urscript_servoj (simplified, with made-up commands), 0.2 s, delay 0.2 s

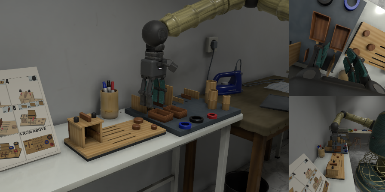R joints 110 24 67 109 -77 -71 -101, 657 33 81, 0 -1 -100, 1 100 0, 54. Torso joints 411. Camera 20 766 377, 65 -71 -28, -73 -68 2
servoj([1.9247, 0.4262, 1.1623, 1.9078, -1.3440, -1.2367, -1.7583])
rq_move(132)
set_torso([0.411])

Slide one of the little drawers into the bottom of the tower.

servoj([1.8958, 0.4279, 1.1364, 1.9178, -1.3777, -1.1997, -1.7381])
rq_move(133)
set_torso([0.410])
